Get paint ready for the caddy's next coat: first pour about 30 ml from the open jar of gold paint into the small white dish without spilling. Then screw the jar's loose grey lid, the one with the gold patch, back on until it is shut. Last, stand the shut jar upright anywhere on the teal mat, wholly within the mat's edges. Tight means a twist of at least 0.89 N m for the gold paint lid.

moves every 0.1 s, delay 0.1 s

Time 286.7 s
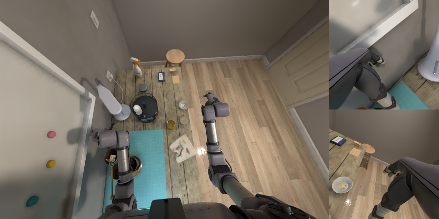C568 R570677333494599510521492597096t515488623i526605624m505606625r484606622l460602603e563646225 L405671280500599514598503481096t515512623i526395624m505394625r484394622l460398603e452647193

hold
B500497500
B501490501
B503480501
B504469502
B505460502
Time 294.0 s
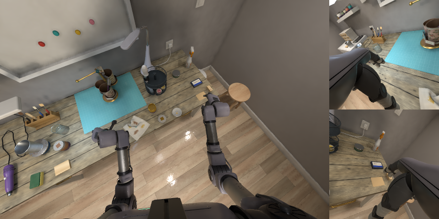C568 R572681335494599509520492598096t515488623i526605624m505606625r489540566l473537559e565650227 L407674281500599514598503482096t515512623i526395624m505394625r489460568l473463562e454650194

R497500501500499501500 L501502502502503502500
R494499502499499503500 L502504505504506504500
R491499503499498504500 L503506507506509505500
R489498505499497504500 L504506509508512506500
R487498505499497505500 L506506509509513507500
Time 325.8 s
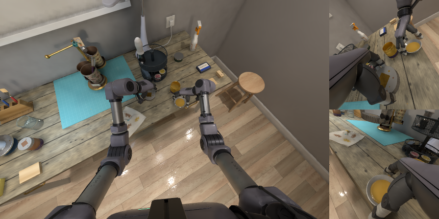C569 R530682336480593468415500553096t515488623i526606624m505606625r489540566l473538560e558638260 L478651333500600500433500426067t515494624i524413625m505411625r488457556l472460551e450640248

hold
R500500500
hold
Rt500507502i500497501m500497500
Rt500509501i500495501m500495500
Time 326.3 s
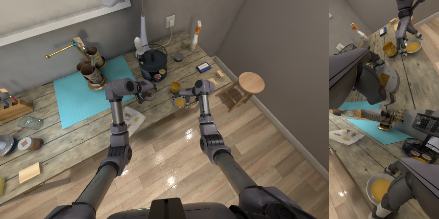C569 R530682336480593468415500553096t515489623i526605625m505606625r489540566l473538560e558638260 L478651333500600500433500426067t515494624i524413625m505411625r488457556l472460551e450640248

hold
Rt500505500i500495500m500495500
Rt500505500i500495500m500495500
Rt500506500i500495500m500495500
Ri500499500m500495500
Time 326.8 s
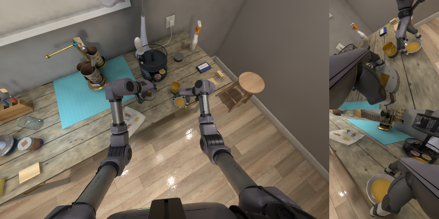C569 R530682336480593468415500553082t515500624i525596625m505598625r489540566l473538560e558638260 L478651334500600500433500426067t515494624i524413625m505411625r488457556l472460551e450640248

Rt500501500i500501500m500495500
Rm500495500
Rm500495500
Rm500495500
Rt500503500i500499500m500499500
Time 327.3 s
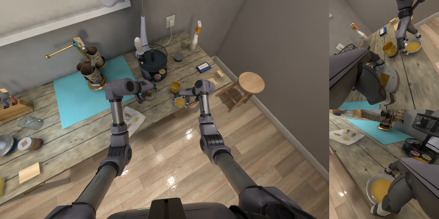C569 R530682336480593468415500553079t515500624i525598625m505591625r489540566l473538560e558638260 L478651334500600500433500426067t515494624i524413625m505411625r488457556l472460551e450640248

Rt500510501i500495501m500497500r500500499l500500499
Rt500517500i499492501m500494499r500500497l500500497
Rt501519500i499491501m500492499 Lt503481499i500508500m499511499
Rt501518500i499491501m500490499r500500497
Ri499490501r500500497l500500498
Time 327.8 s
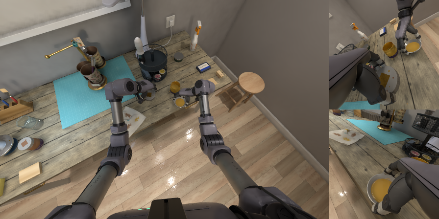C569 R530682336480593468415500553074t515504624i525596626m505591625r489540563l473538557e558638260 L478651333500600500433500426067t516494624i524413625m505411625r488457556l472460551e450640248

Rl500500498 Lt501480499i500509500m499510499
Rm500490499r500500497l500500498 Lt500480499i500509500m499510499
R500497500r500501497l500500498 Li500508500m499510499
R500492500500501500500 Li500509500m499510499
R500485501r500501498l500501498
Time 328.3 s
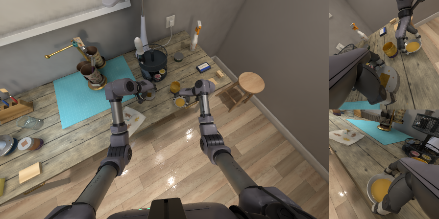C569 R530681336480593469416500554074t515504624i525595626m505591625r488541558l473538554e558638260 L478651333500600500433500426067t516494624i524413625m505411625r488457556l472460551e450640248

R500480501500501499500
R500474501r500501498l500501498
R500470500500502500500
R500468503500503500500
R500468508500504500500t502517500r500501499l500501499 L500500500
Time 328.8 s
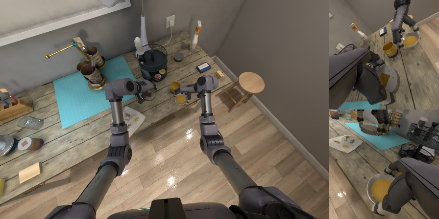C569 R530667336480593470418500557074t515504624i525595626m505591625r488542556l472539552e558638260 L478651333500600500433500426067t516494624i524413625m505411625r488457556l472460551e450640248

R498474517500505500500
R498484527501507500500
R497494533501508500500
R497498536501508499500
R497500537501508499500
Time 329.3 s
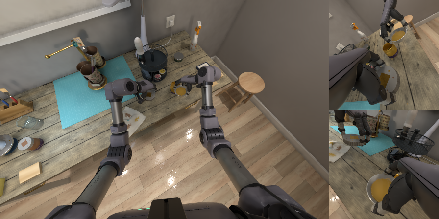C569 R529660350476593473425500566074t515504624i525595626m505591625r488543555l472540551e556630270 L478651333500600500433500426067t516494624i524413625m505411625r488457556l472460551e450640248

R497500536501509499500
R498501535502509499500
R497500532503508498500
R497500525504506496500
R497501516506504494500
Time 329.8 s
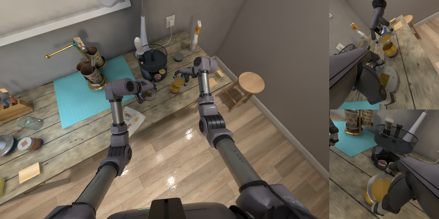C569 R527660367476595479435501576074t515504624i525595626m505591625r488543555l472540551e553619280 L478651334500600500433500426067t516494624i524413625m505411625r488457556l472460551e450640248

R499502507506502493500
R499501501505500494500
R499500500504500495500 Lt500480499i500509500
Li500509500
Li500509500
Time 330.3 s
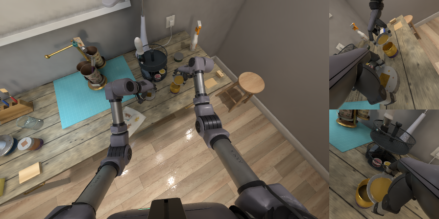C569 R527661369484598486436501577074t515504624i525595626m505591625r488543555l472540551e550620278 L478651333500600500433500426067t515494624i524413625m505411625r488457556l472460551e450640248

hold
Lt501479499i500509500m499511498
hold
hold
Lt501478499i500510500m499512499
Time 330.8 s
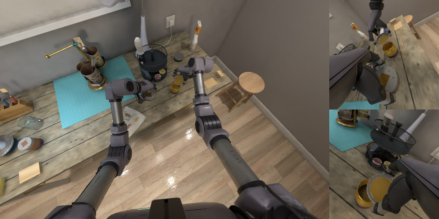C569 R527661369484598487436501577074t515504624i525595626m505591625r488543555l472540551e550620278 L478651333500600500433500426067t515494624i524413625m505411625r488457556l472460551e450640248

Lt501477498i500510499m499513498
Lt502476498i500511500m499513498
Lt502475498i500511500m499514498
Lt502476498i500511500m499513498
R500500500501500500500 Li500511500
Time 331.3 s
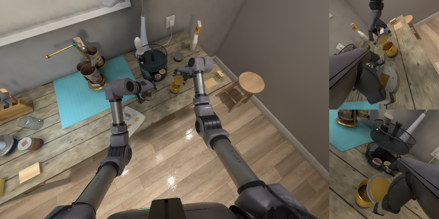C569 R527661369484598487436501577074t515504624i525595626m505591625r488543555l472540551e550620278 L478651333500600500433500426067t515494625i524413625m505411625r488457556l472460551e450640248

R500499499503500497500
R499499499504499495500
R498499499504499495500
R499499499504500496500
R500499499503500496500
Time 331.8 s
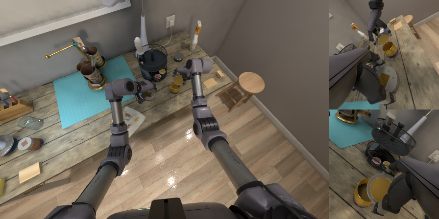C569 R527661369491599493436500577074t515504624i525595626m505591625r488543555l472540551e547623276 L478651334500600500433500426067t515494625i524413625m505411625r488457556l472460551e450640248

R500499499502500497500
R499499500502500498500
R499499500502500498500
R499499500501500498500
R500499500501500498500
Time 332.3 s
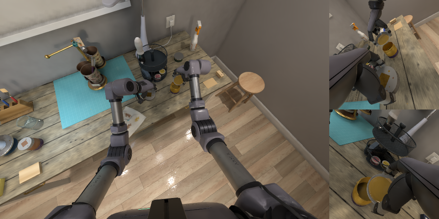C569 R527660369495600496436500577074t515504624i525595626m505591625r488543555l472540551e545624274 L478651333500600500433500426067t515494625i524413625m505411625r488457556l472460551e450640248

hold
R500500500501500499500
R500500500501500499500 Lt503475498i500511500m499513499
R499499500501500499500
R499499500501500499500
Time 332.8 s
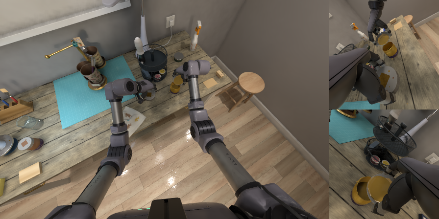C569 R527660369498600498436500577074t515504624i525595626m505591625r488543555l472540551e544624274 L478651333500600500433500426067t515493625i524413626m505411625r488457556l472460551e450640248

R500499500501500499500 Lt502474497i500512499m499514498
Rt500517500i500491501 Li500513499m499515498
Li500513499m499515498
Li500512500m499514498
Lt501476498i500511500m499514498
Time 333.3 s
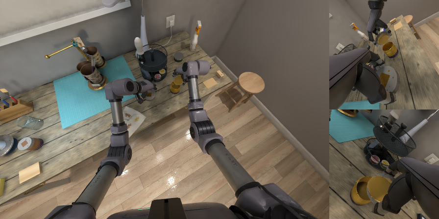C569 R527660369498600499436500577074t515504624i525595626m505591625r488543555l472540551e544625273 L478651333500600500433500426066t516493625i524413625m505411625r488457556l472460551e450640248

Lt501477498i500511500m499513498
Li500511500m499513498
Li500511500m499513498
Lt501478498i500511500m499513498
Li500511500m499513498
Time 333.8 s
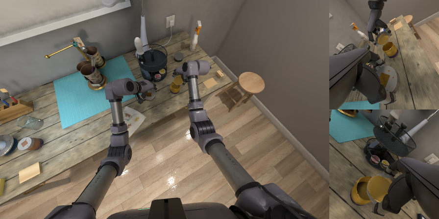C569 R527660369498600499436500577074t515504624i525595626m505591625r488543555l472540551e544625273 L478651333500600500433500426067t516493625i524413625m505411625r488457556l472460551e450640248

hold
Lt501477498i500511500m499513498
Li500511500m499513498
Li500511500m499513498
Li500511500m499513498
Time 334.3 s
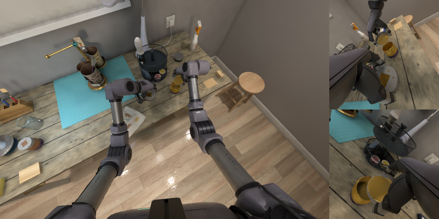C569 R527660369498600499436500577074t515504624i525595626m505591625r488543555l472540551e544625273 L478651333500600500433500426067t516493625i524413625m505411625r488457556l472460551e450640248

Li500511500m499513498
Li500511500m499513498
Rt502517500i500491501 Li500511500m499513498
Lt501476498i500511500m499513499
Li500511499m499513498
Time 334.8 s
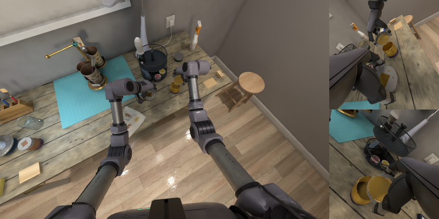C569 R527660369498600499436500577074t515504624i525595626m505591625r488543555l472540551e544625273 L478651333500600500433500426067t515493625i524413626m505411625r488457556l472460551e450640248

Li500511499m499513498
Li500511500m499514498
Li500511500m499513498
Lt501477498i500510500m499513498
Li500510500m499513498
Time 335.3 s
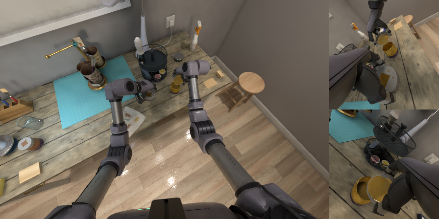C569 R527660369498600499436500577074t515504624i525595626m505591625r488543555l472540551e544625273 L478651333500600500433500426067t515493625i524413625m505411625r488457556l472460551e450640248

Li500511500m499513498
Li500511500m499513498
Li500511500m499513498
Li500511500m499513498
Li500511500m499513498
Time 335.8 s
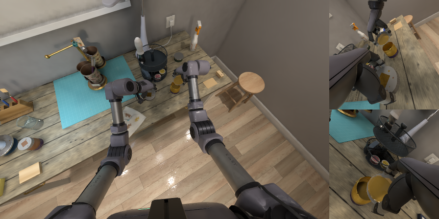C569 R527660369498600499436500577074t515504624i525595626m505591625r488543555l472540551e544625273 L478651333500600500433500426067t515493625i524413625m505411625r488457556l472460551e450640248

Li500511500m499513498
Li500511500m499513498
Lt501476498i500511500m499513499
Li500511499m499513498
Li500511499m499513498
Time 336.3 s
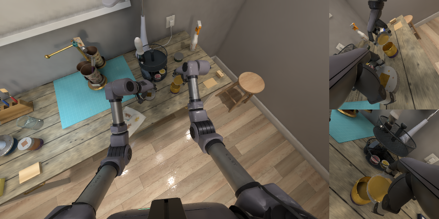C569 R527660369498600499436500577074t515504624i525595626m505591625r488543555l472540551e544625273 L478651333500600500433500426067t515493625i524413625m505411625r488457556l472460551e450640248

Li500511500m499514498
Lt502476498i500511500m499513498
Lt502477498i500510500m499513498
Li500510500m499513498
Li500510500m499513498
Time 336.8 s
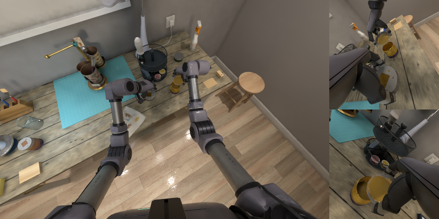C569 R527660369498600499436500577074t515504624i525595626m505591625r488543555l472540551e544625273 L478651333500600500433500426067t515493625i524413625m505411625r488457556l472460551e450640248

Li500510500m499513498
Li500511500m499513498
Li500511500m499513498
Li500511500m499513498
Li500511500m499513498
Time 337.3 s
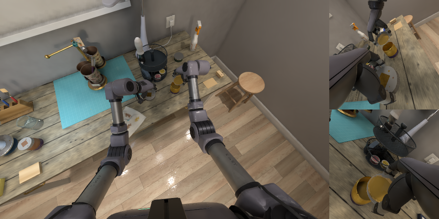C569 R527660369498600499436500577074t515504624i525595626m505591625r488543555l472540551e544625273 L478651333500600500433500426067t515494625i524413625m505411625r488457556l472460551e450640248

Li500511500m499513498
Li500511500m499513499
Lt502476498i500511500m499513499
Li500511499m499513498
Li500511500m499514498
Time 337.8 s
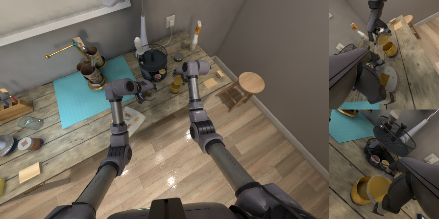C569 R527660369498600499436500577074t515504624i525595626m505591625r488543555l472540551e544625273 L478651333500600500433500426067t515493625i524413625m505411626r488457556l472460551e450640248

Lt502475498i500511500m499514498
Lt501476498i500511500m499513498
Li500511500m499513498
Li500511500m499514498
Li500511499m499514498
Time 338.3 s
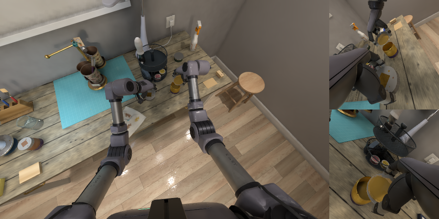C569 R527660369498600499436500577074t515504624i525595626m505591625r488543555l472540551e544625273 L478651333500600500433500426067t515493625i524413625m505411625r488457556l472460551e450640248

Li500511499m499514498
Li500511500m499514498
Li500511500m499513498
Lt502477498i500510500m499513498
Li500510500m499513498
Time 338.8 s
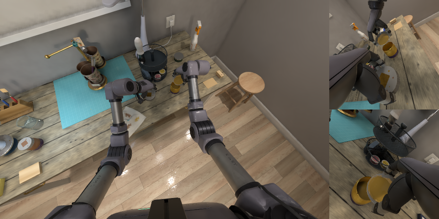C569 R527660369498600499436500577074t515504624i525595626m505591625r488543555l472540551e544625273 L478651333500600500433500426067t515493625i524413625m505411625r488457556l472460551e450640248

Li500510500m499513498
Li500511500m499513498
Lt501477498i500511500m499513498
Li501511500m499513498
Li501511500m499513498
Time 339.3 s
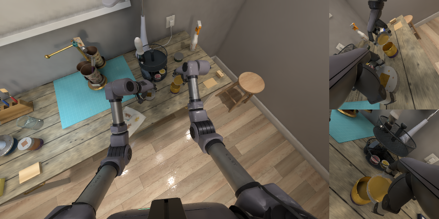C569 R527660369498600499436500577074t515504624i525595626m505591625r488543555l472540551e544625273 L478651333500600500433500426067t515494625i524413625m505411625r488457556l472460551e450640248

Lt501476498i501511500m499513498
Li501511500m499513498
Li501511500m499513498
Li501511499m499513498
Li501511499m499513498
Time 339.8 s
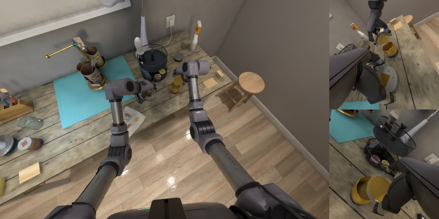C569 R527660369498600499436500577074t515504624i525595626m505591625r488543555l472540551e544625273 L478651333500600500433500426067t515494625i524413625m505411625r488457556l472460551e450640248

Li501511499m499513498
Li501510500m499513498
Lt502477498i501510500m499513498
Lt502478498i501510500m499512498
Li501510500m499512498
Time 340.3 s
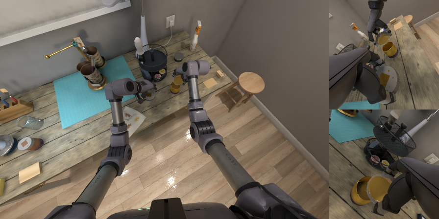C569 R527660369498600499436500577074t515504624i525595626m505591625r488543555l472540551e544625273 L478651333500600500433500426067t515494625i524413625m505411625r488457556l472460551e450640248

Rt500517500i500492501m499490500 Lt501478498i501510500m499512498
Li501510500m499512498
Lt501479498i501510500m499512499
Li501510500m499512499
Li501510500m499512499
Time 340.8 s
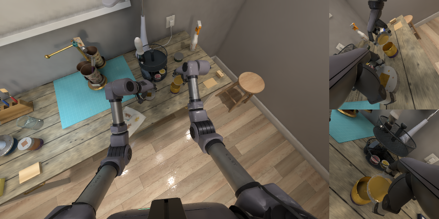C569 R527660369498600499436500577074t515504624i525595626m505591626r488543555l472540551e544625273 L478651333500600500433500426067t515493624i524413625m505411625r488457556l472460551e450640248

Li501510500m499512498
R499500500501500499500 Li501510500m499512498
R499499500502500497500 Lt501480499i501509500m499512499
R499499500502500497500 Li501509500m499511499
R499499500 Li501509500m499511499
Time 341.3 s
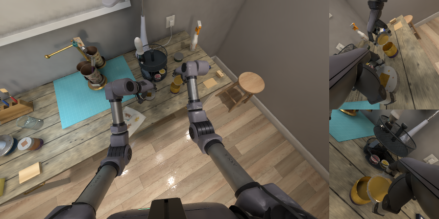C569 R527660369501600501436500577074t515504624i525595626m505591626r488543555l472540551e543625273 L478651333500600500433500426067t515494624i524413625m505411625r488457556l472460551e449640248

R500500500 Li501509500m499511499
Li501510500m499512498
Lt501479498i501510500m499512498
Li501510500m499512498
Rt502517500i500491501m499490499 Li501510500m499512499
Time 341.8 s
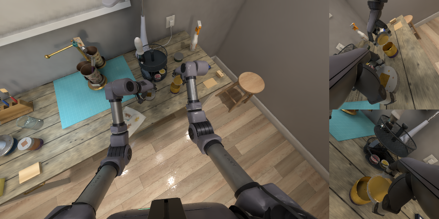C569 R527660369502600501436500577074t515504624i525595626m505591626r488543555l472540551e543625272 L478651333500600500433500426067t515494624i524413625m505411625r488457556l472460551e450640248

Li501509500m499512499
Li501509500m499511499
Lt501480499i501509500m499511499
Li501509500m499511499
Lt500481499i501509500m499511499
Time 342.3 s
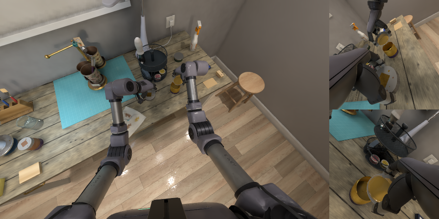C569 R527660369502600501436500577074t515504624i525595626m505591626r488543555l472540551e543625272 L478651333500600500433500426067t515494624i524413625m505411625r488457556l472460551e450640248

Li501509500m499511499
Li501509500m499511499
Lt501480499i501509500m499512499
R500500499501500499500 Lt502480499i501509500m499512499
Li501509500m499512499
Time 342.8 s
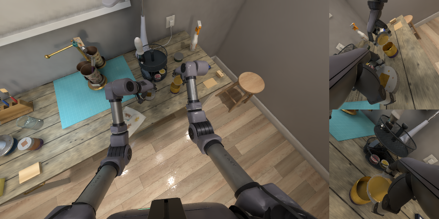C569 R527660369502600501436500577074t515504624i525595626m505591626r488543555l472540551e542625272 L478651334500600500433500426067t515494624i524413625m505411625r488457556l472460551e450640248

Li501509500m499512498
R500499501 Li501509500m499512498
Li501509500m499512498
Lt501479499i501509500m499511499
Li501509500m499511499
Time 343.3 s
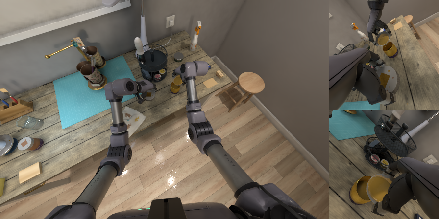C569 R527660369502600502436500577074t515504624i525595626m505591626r488543555l472540551e542626272 L478651333500600500433500426067t515494624i524413625m505411625r488457556l472460551e449640248

Li501509500m499511499
Lt501478498i501510500m499512498
Lt502477498i501510500m499513498
Li501510500m499513498
Li501510500m499512499
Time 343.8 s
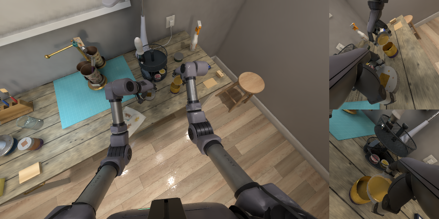C569 R527660369502600502436500577074t515504624i525595626m505591626r488543555l472540551e542626272 L478651333500600500433500426067t515494625i524413625m505411625r488457556l472460551e450640248

Lt501478498i501510500m499512499
Li501510500m499512499
Li501510500m499512498
Li501510500m499512498
R500499500500501499500 Li501510500m499512498
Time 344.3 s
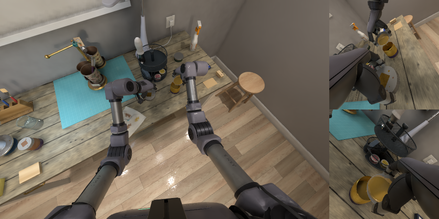C569 R527660369502600502436500577074t515504624i525595626m505591626r488543555l472540551e542626272 L478651333500600500433500426067t515494624i524413625m505411625r488457556l472460551e450640248

R500498501 Lt501479498i501510500m499512498
Li501510500m499512499
Li501510500m499512499
R500500500 Li501509500m499512499
Lt501480499i501509500m499512499
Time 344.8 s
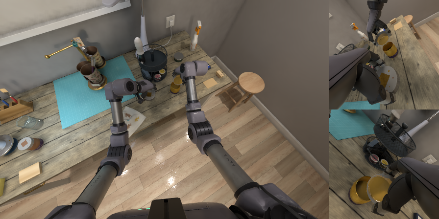C569 R527660369503600502437501577074t515504624i525595626m505591626r488543555l472540551e542625272 L478651333500600500433500426067t515493624i524413625m505411625r488457556l472460551e450640248

Li501509500m499512499
Li501509500m499512499
Li501509500m499512499
Ri500491501m499490499 Li501509500m499512498
Ri500491501m499490499 Lt502479498i501510500m499512498
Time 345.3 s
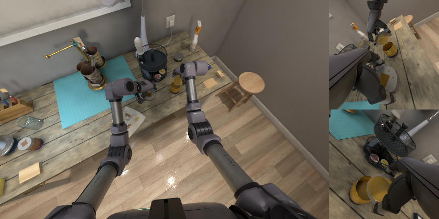C569 R527660369503600502437501577074t515504624i525595626m505591626r488543555l472540551e542625272 L478651333500600500433500426067t515494624i524413625m505411625r488457556l472460551e450640248

Ri500491501m499490499 Li501510500m499512498
Ri500491501m499491499 Li501509500m498512498
Ri500491501m499491499 Li501509500m498511499
Ri500491501m499490499 Lt501480499i501509500m498511499
R500500500500500501500i500491501m499490499 Lt501481499i501508500m498511499
